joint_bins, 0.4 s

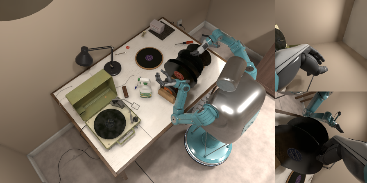R joints 83 46 -37 116 96 -73 -51, 512 -120 311, 58 25 -78, -25 96 12, 0, tips 14 40 123, 21 53 125, 2 52 126. L joints 40 10 -26 137 107 72 -30, 496 265 443, 76 2 65, -4 -100 8, 18, tips 15 -31 124, 21 -63 125, 4 -63 125. Torso joints 198. Base. Camera -33 871 1609, 39 -30 -87, -67 -74 -5

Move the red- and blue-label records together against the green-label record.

125 128 120 133 118 125 127 0 128 128 128 128 128 128 128 127 127 128 128 128 128 128 128 128 47 128 128 128 128 128 128 128 128 128 128 128 128 128
